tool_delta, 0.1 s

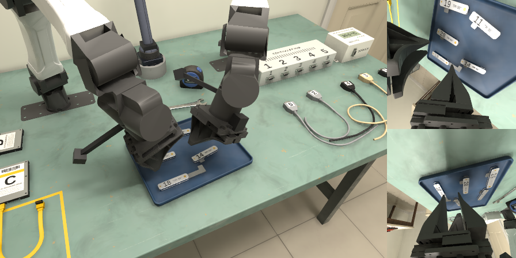R -83 455 356, 39 90 18, -43 1 90, 29. L -1 438 404, -36 89 -30, 70 46 54, 0. Camera 1363, 1 71 71, 100 -1 0

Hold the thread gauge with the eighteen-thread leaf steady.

R502477503499499500500 L500509498494496497500
